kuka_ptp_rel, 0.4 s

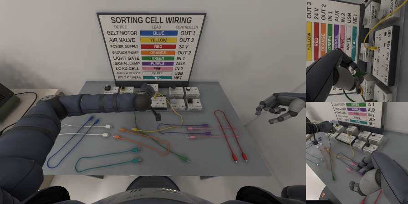R joints 43 107 -55 100 151 -72 -18, 340 -412 1077, -40 64 -65, 91 35 -22, 16, tips 15 25 124, 15 68 125, 7 43 74, -10 40 66, -22 39 59. L joints 69 26 -88 113 14 -87 37, 552 55 950, 45 46 -77, -77 63 -8, 2, tips 17 -35 124, 16 -59 125, 7 -45 63, -11 -43 57, -21 -42 51. Torso joints 711. Base. Head 0 50. Camera 127 0 1418, 64 0 -77, 0 -100 0

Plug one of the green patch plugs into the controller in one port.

R: PTP_REL {A1 0.03, A2 0.06, A3 0.00, A4 0.01, A5 0.04, A6 -0.04, A7 -0.02}
L: PTP_REL {A1 -3.12, A2 -0.62, A3 -8.33, A4 -8.24, A5 -13.70, A6 3.49, A7 0.92}
L: GRIP(0.3)
L: SET_thumb({thumb_x -0.4, thumb_y -4.5, thumb_z -1.5})
L: SET_index({index_x 0.9, index_y 4.9, index_z -2.1})
